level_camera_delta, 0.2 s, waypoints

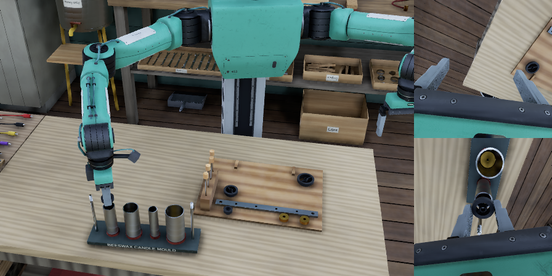R -291 982 1069, -1 100 1, 22 1 -98, 36. L 566 875 1234, 0 100 0, -100 0 -8, 110. Camera 1923, 0 59 81, 100 1 0

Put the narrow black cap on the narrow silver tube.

R500502500500500500464 L500500500500500500500
